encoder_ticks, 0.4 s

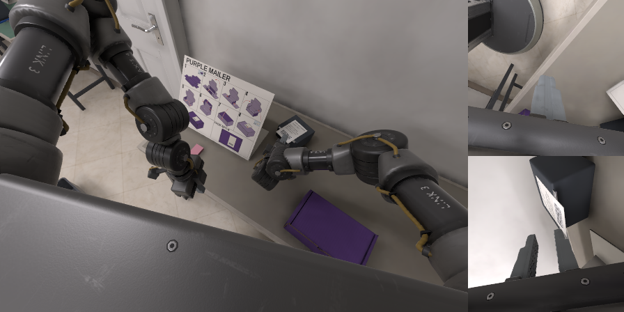R joints 64 2 -120 82 -34 -97 78, 590 -68 919, 94 -21 -26, -22 20 -95, 24. L joints 100 20 -143 141 -33 -32 100, 303 168 972, 1 -21 -98, 100 4 0, 0. Torso joints 872. Base. Camera 116 15 1551, 49 12 -86, 24 -97 0
2771,2073,680,2980,1664,940,2930,24,3188,2271,419,3652,1670,1687,3191,0,872,0,0,2048

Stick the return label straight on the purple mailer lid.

2726,2017,659,2837,1688,967,2921,24,3187,2269,419,3652,1670,1687,3192,0,872,0,0,2048
